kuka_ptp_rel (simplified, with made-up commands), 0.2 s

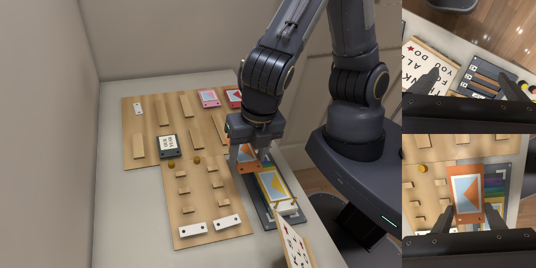R joints -1 19 7 107 -26 60 -46, 422 -207 82, 1 0 -100, -93 36 -1, 57. L joints -15 19 0 86 -20 81 19, 460 183 196, 0 0 -100, 0 100 0, 110. Torso joints 415. Base. Camera 747 60 551, -42 -58 -70, -83 56 3

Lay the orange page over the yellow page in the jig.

R: PTP_REL {A1 -5.43, A2 1.56, A3 1.79, A4 0.92, A5 -0.28, A6 0.22, A7 7.72}
R: GRIP(52.4)
